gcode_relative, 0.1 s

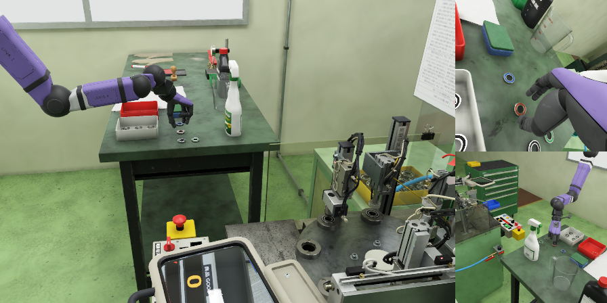R 387 430 104, 1 -1 -100, 39 92 -1, 39, tips 15 21 122, 24 75 123, 6 75 123, -9 32 78, -18 32 70. Base. Camera 984 -780 668, -28 84 -46, 95 32 1

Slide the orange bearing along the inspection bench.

G91 G1 X0.0 Y0.0 Z0.0 A0.0 B0.0 C0.0 S41.0
